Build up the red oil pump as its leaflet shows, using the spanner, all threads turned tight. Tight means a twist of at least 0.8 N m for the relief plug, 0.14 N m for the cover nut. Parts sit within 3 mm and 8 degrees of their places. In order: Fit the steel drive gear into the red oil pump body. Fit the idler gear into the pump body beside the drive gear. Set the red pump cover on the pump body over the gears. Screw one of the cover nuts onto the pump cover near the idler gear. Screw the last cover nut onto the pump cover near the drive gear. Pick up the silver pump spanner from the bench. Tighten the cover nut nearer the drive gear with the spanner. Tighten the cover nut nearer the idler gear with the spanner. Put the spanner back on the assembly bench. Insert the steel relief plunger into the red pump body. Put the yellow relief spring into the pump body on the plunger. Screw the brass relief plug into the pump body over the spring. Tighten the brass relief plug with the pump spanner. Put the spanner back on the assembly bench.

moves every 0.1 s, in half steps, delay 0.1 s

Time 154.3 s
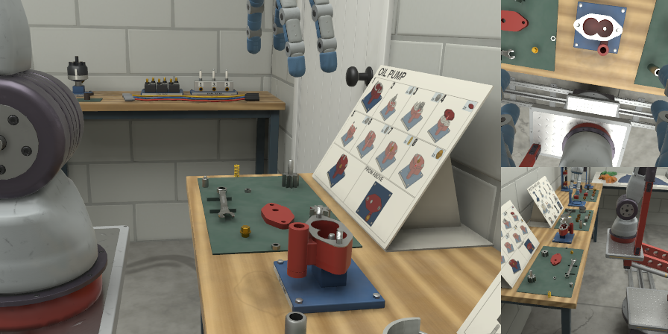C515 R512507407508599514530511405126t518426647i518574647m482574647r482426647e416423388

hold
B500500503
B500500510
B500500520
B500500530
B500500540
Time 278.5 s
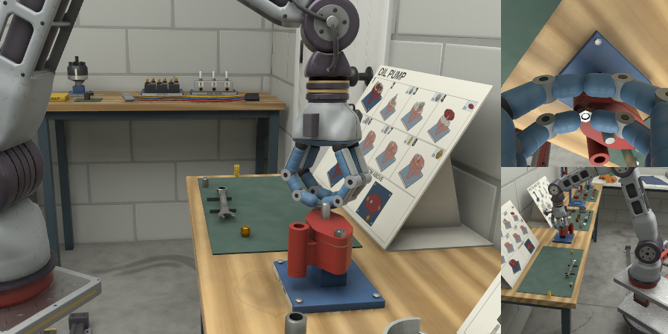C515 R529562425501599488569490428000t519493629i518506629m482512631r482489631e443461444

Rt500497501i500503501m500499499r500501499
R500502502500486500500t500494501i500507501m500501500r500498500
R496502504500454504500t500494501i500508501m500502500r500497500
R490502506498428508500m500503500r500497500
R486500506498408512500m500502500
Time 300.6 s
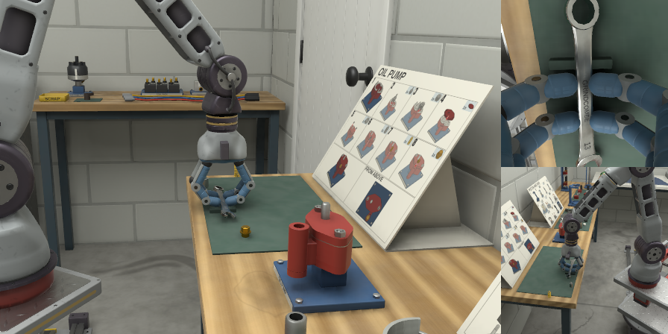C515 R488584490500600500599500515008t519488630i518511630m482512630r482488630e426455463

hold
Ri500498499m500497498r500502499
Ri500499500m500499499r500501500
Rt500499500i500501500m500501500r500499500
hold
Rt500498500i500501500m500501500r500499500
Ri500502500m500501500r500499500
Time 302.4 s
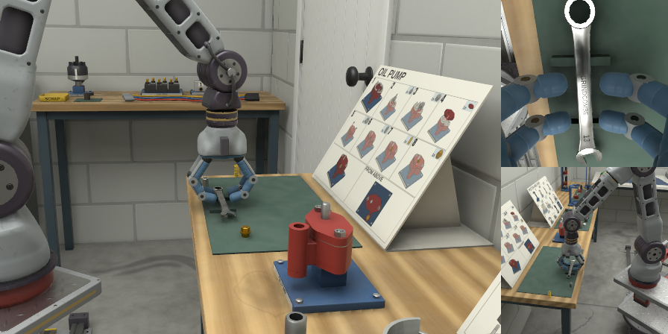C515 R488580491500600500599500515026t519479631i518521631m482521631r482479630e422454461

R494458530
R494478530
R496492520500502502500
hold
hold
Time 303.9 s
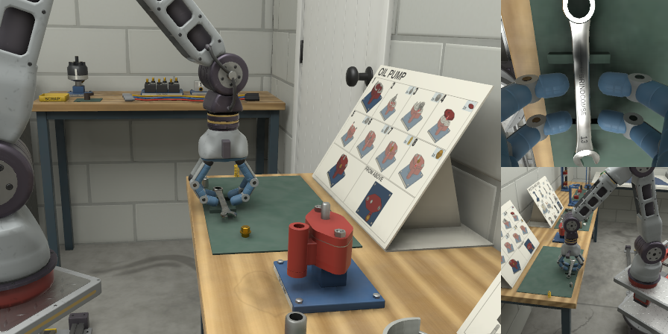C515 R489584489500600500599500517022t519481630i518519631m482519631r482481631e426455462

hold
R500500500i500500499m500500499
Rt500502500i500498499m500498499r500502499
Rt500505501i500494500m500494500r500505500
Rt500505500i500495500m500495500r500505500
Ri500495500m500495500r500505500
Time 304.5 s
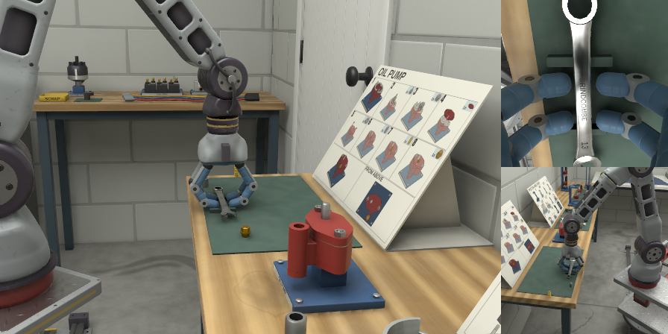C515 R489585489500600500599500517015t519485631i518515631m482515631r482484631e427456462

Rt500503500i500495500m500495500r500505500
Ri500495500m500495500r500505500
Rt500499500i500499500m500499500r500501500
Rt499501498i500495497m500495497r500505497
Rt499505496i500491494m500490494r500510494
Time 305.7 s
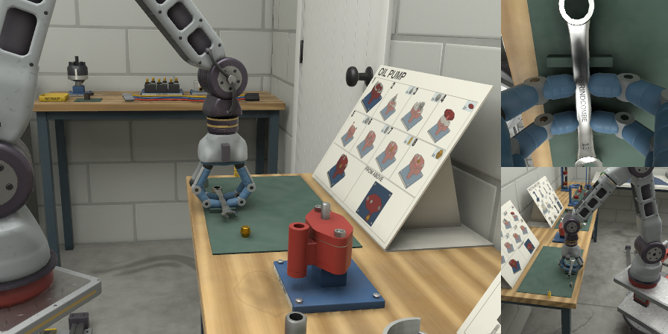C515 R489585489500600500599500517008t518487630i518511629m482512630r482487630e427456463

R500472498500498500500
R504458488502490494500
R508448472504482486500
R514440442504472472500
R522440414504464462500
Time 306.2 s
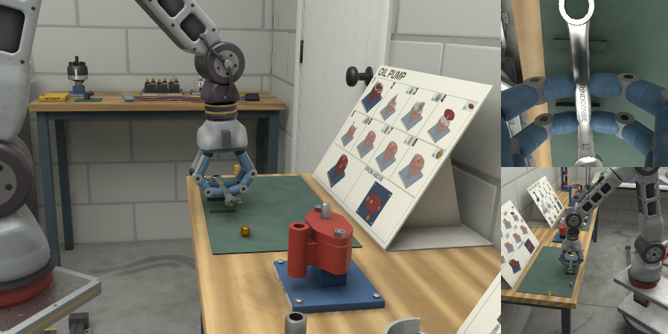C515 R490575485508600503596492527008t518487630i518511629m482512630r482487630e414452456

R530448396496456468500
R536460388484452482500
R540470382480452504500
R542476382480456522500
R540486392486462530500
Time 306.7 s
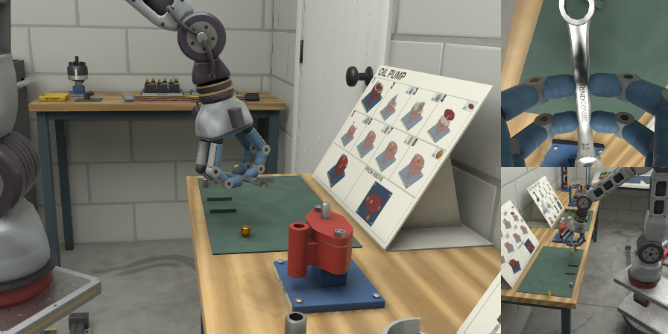C515 R498564459523597503577480561008t518487630i518511629m482512630r482487630e405451451

R536496404492470532500
R528504428496482524500
R518508452498492512500
R508506476
Ri499491496
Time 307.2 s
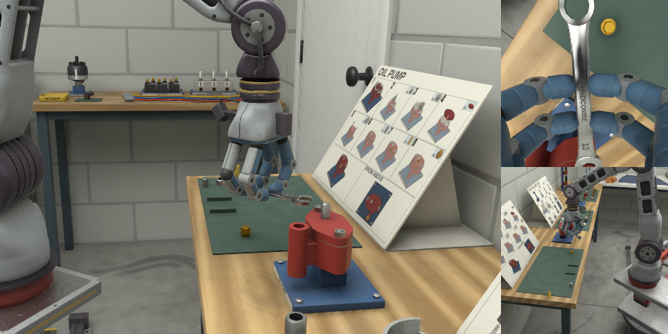C515 R505563436500600501562499578008t518487630i518511629m482512630r482487630e424454447

hold
hold
R502500498
R506500496
R510502496
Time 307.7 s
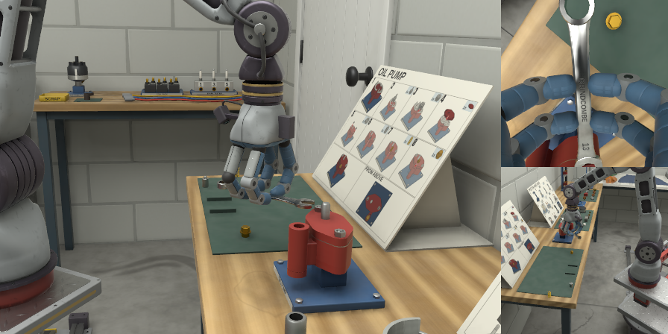C515 R506563435500600500562500578008t518487630i518511630m482512630r482487630e424454446

R510502496500500502500
R510502496
R512502496
R512500496i499491495m499490495r499513493
R510498496
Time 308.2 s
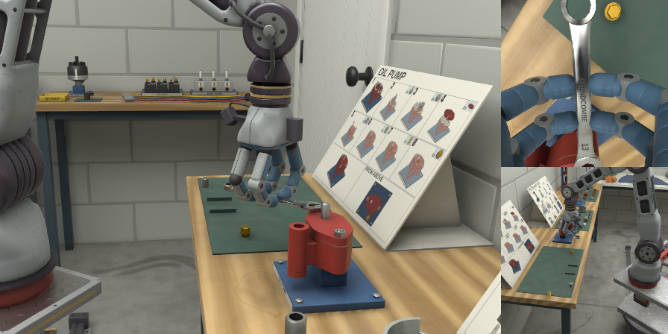C515 R509564434499600500562500578008t518487630i518511630m482511630r482487630e427455446

hold
hold
hold
R506500506500512500500
R512500512500526500500
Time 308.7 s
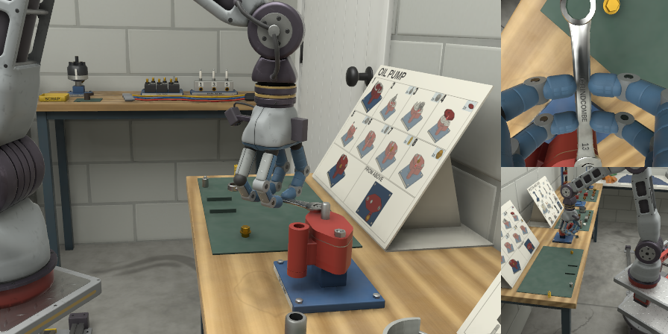C515 R510564434499600500563500577008t518487629i518511630m482512630r482487630e428455446

R520500520500540500500
R528500524500552500500
R536500526500560500500i499491495m499489494r499512492
R540500522500566500500
R544500518500568500500i499491495m499490494r499512492
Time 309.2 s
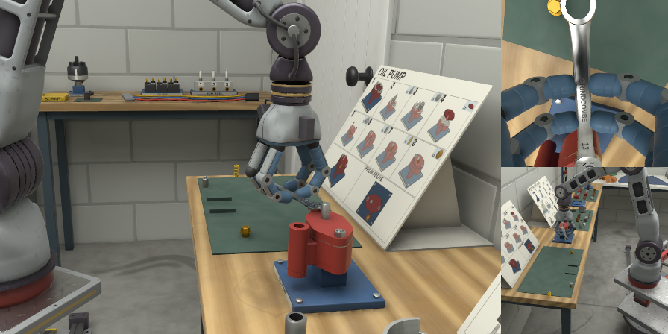C515 R518564440499600500594501535008t518487629i518511630m482512630r482487630e435457447

R546498512500568498500i499491496m499490495r499512493
R546500506502568498500i499491496m499490495r499512493
R548500500502568500500i499491495m499490495r499512493
R548500494500568500500i499491495m499489494r499512493
R544500488500568500500i499491495m499490495r499512493
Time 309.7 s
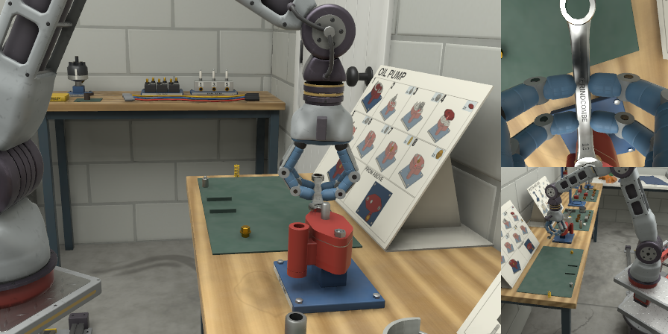C515 R531564441500600501596500472008t518487630i518511630m482512630r482487630e445462447

R540498484500562500500i499491495m499490494r499512493
R534500482500554500500i499491495m499489494r499512493
R524500484500540500500i499491496m499489495r499512493
R516498488500528498500i499492496m499490495r499512493
R508500494500514498500i499492496m499490495r499512493
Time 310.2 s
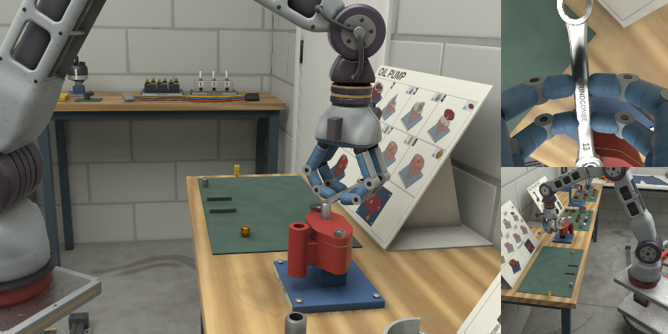C515 R539564438500600501575500433008t518486630i518510630m482512630r482487630e451465445

R504500496500504500500i498492496m499489494r499512493
Ri498492496m498489494r499512493
Ri498492496m498489494r498512493
R500498500500498500500i498492496m498490494r498512493
R496498504500490500500i498492496m498490494r498512493
R492500508500482500500i498492496m498490494r498512493
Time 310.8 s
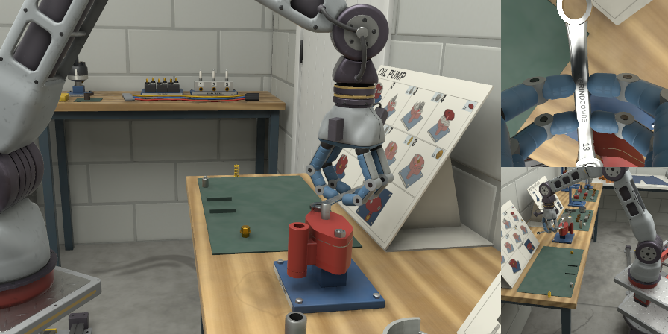C515 R539564437500600500574500433008t518486630i518510630m482512630r482487630e451465445

R496500518500486500500i498492495m498490494r498512493
R504498526500494500500i498491495m498490494r498512493
R508484518500502500500i498491495m498490494r498512493
R510470498500510500500i498491495m498489494r498512493
R520462460500526500500i498491495m498489494r498512493
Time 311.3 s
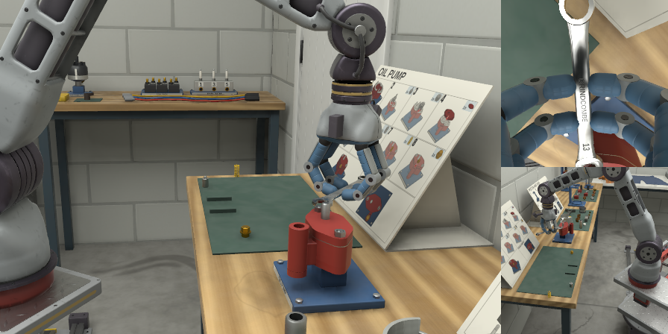C515 R539562441501600500578500437008t518487630i518511630m482512630r482487630e451465447

R532464424500544500500i498491495m498489494r498512493
R540478402502558500500i498491495m498489494r498512493
R542494396500564500500i498491495m498489494r498512493
R540514400500560502500i498491495m498490494r498512493
R536526412500550500500i498491495m498490494r498512493
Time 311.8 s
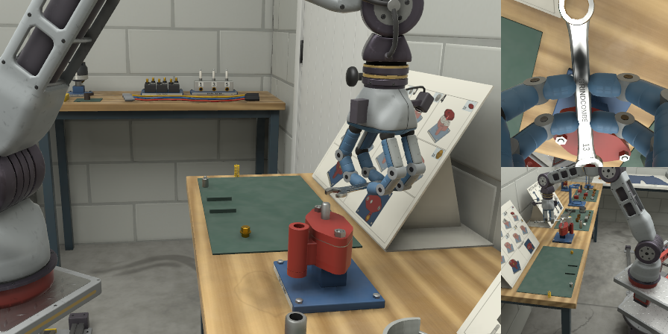C515 R549556419500600500540500409008t518487630i518511630m482512630r482487630e460471436

R524534438500530500500i498491495m498489494r498512493
R514532464498514500500i498491495m498489495r498512493
R506522484t501506496i498491495m498489495r498512493
Ri498491495m498489495r498512493
Ri498491495m498489494r498512493
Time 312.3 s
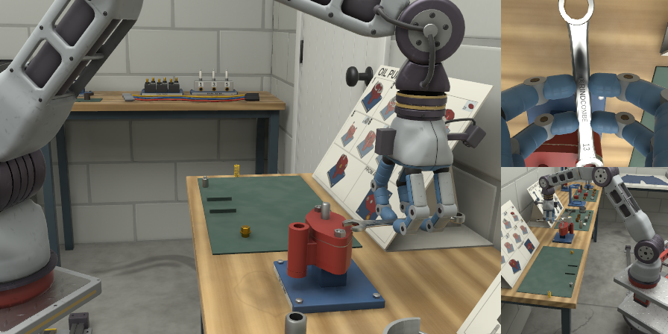C515 R553563407500600500521500402008t519487629i518511630m482512630r482487630e465476432

Rt500506497i498491495m498489494r498512493
Ri498491495m498489494r498512493
R498500498i498491495m498489494r498512493
R494502494500502498500i498491495m498489494r498512493
R490502492500504498500i498491495m498489494r498512493
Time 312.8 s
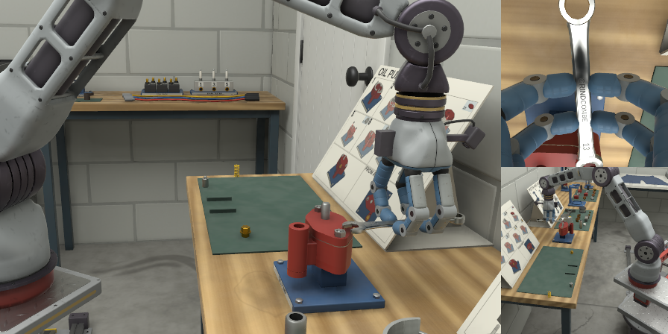C515 R552564406501600500521500402008t519487629i518511630m482512630r482487630e464476432

R490502494i498491495m498489494r498512493
R492500494i498491495m498489494r498512493
R490498494i498491495m498489494r498512493
R490500494i498491495m498489494r498512493
R492500496i498490495m498489494r498512493
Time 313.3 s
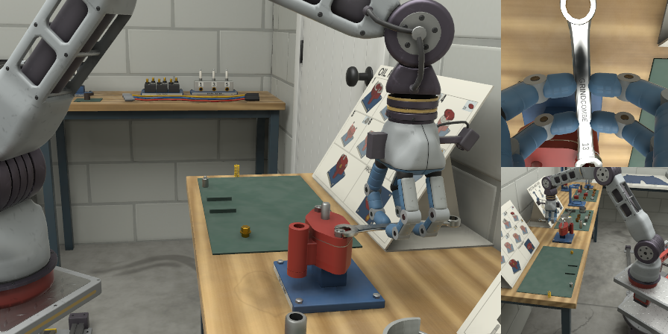C515 R550564405501600500520500402008t519487629i518511630m482512630r482487630e462474431

Ri498491495m498489494r498512494
Ri498491495m498489494r498512494
Ri498491495m498489494r498512494
Ri498490495m498489494r498512493
R500500496500506500500i498490495m498489494r498512493
R502500488500518500500i498490495m498489494r498512493
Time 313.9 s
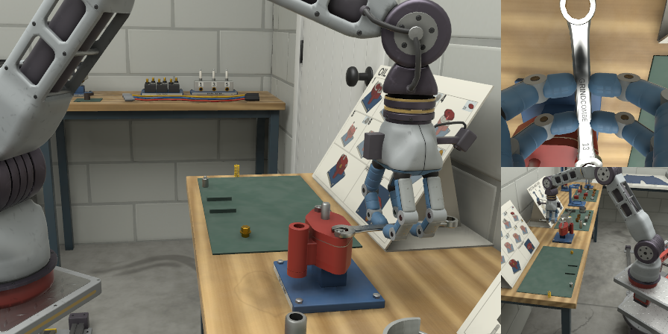C515 R549564404501600500519500402008t519487629i518511630m482512630r482487630e462474431

R504500480500532500500i498491495m498489494r498512493
R504500470500546500500i498491495m498489494r498512494
R500500462500556500500i498491495m498489494r498512494
R496500456502564500500i498491495m498489494r498512494
R490498454502568500500i498491495m498489494r498511494
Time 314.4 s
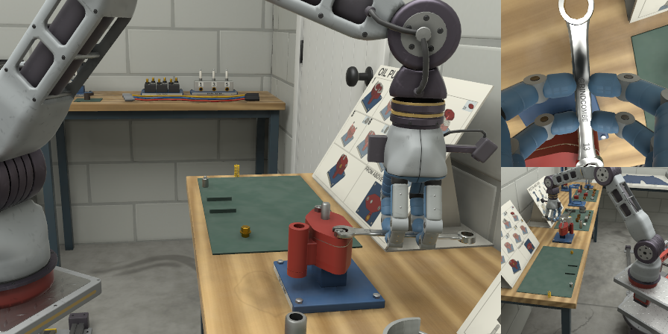C515 R550564395501600500474500403008t519487629i518511630m482512630r482488630e463476427

R484500456500568502500i498491495m498489494r498511494
R478500458500568502500i498491495m498489494r498511494
R472500462500570500500i498491495m498489494r498511494
R466498466500570500500i498491495m498489494r498511494
R464500472500568500500i498491495m498489494r498511493
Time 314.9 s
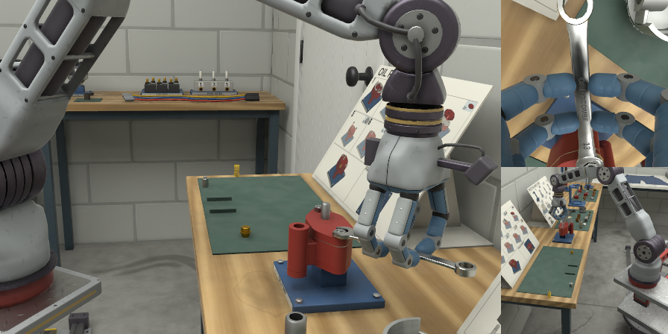C515 R543564384500600500421500439008t519486630i518510629m482512630r482488630e460475422

R462500476500566500500i498491496m498489494r498511494
R462500482500560500500i498491496m498489494r498511494
R466500488500550500500i498492496m498489494r498511494
R474500494500536500500i498492496m498489494r498511494
R484500498500522502500i498492496m498489494r498511494
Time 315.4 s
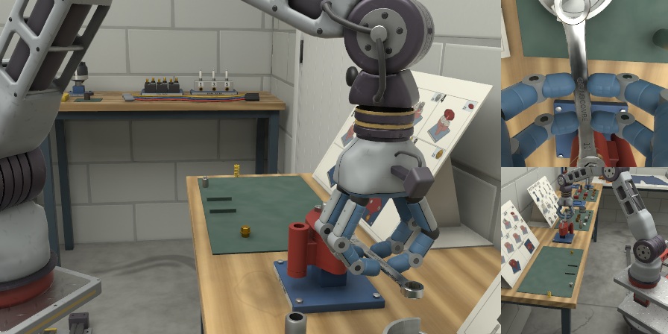C515 R534564380501600500401501484008t519486630i518510630m482512630r482488630e454471422

R492498500500510502500i498492496m498489494r498511494
Ri498492496m498489494r498511494
R498500502i498493496m498489494r498511494
Ri498493496m498489494r498511494
R500500504500496500500i498493496m498489494r498511494
R506500504500488500500i498493496m498489494r498511494
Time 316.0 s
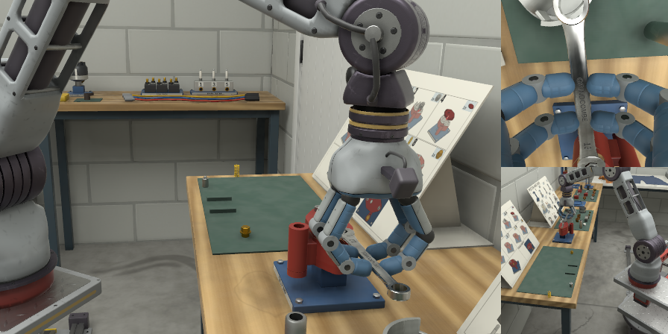C515 R534564380500600499401500487008t519486630i518510630m482512630r482488630e454471422

R512500500500484500500i498492496m498489494r498511494
R516498490500488500500i498492496m498489494r498511494
R516492484500492498500i498492496m498489494r498511494
R512484486500494498500i498492496m498489494r498511494
R500472508500486498500i498491496m498489494r498511494
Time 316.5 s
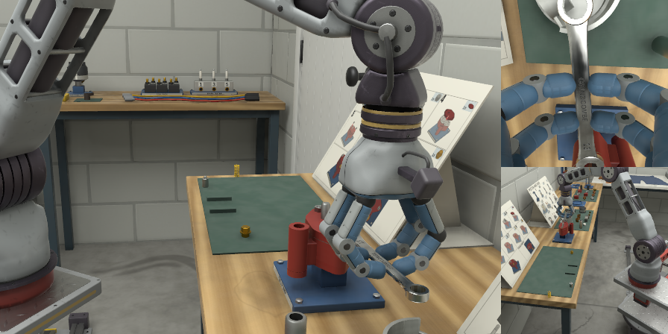C515 R537563378500600500402500478008t519486630i518510630m482512630r482488630e456473420

R482464542496472494500i498491495m498489494r498511494
R466464572492458490500i498491495m498489494r498511494
R458474590490446484500i498491495m498489494r498511494
R456486596486440480500i498491495m498489494r498511494
R456492592484438480500i498491495m498489494r498511494
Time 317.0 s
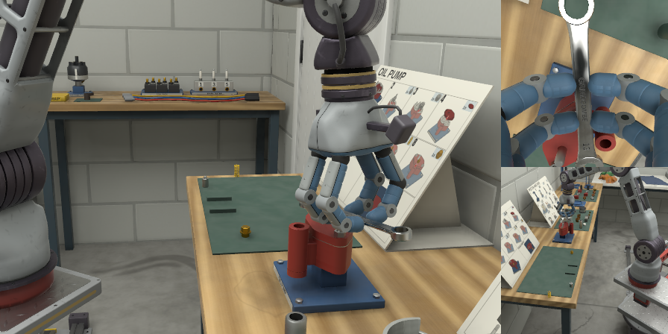C515 R529555396513599494420507440008t519487630i518511630m482512630r482488630e439460434

R458498586482438480500i498491495m498489494r498511494
R462500580482438482500i498491495m498489494r498511494
R464502578482436484500i498491495m498489494r498511494
R464504576480436488500i498491495m498489494r498511494
R464506576480436492500i498491495m498489494r498511494
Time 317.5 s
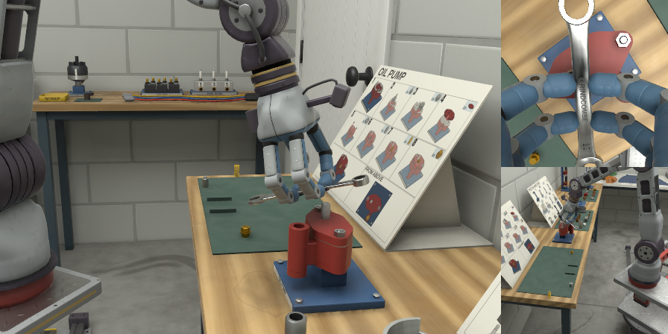C515 R520555416532594491464503407008t519487630i518511630m482512630r482488630e421453444

R466508576480436496500i498491495m498489494r498511494
R466508574480436498500i498491495m498489494r498511494
R466508574480434502500i498491495m498489494r498511494
R466510574482434504500i498491495m498489494r498511494
R466514574482434504500i498491495m498489494r498511494
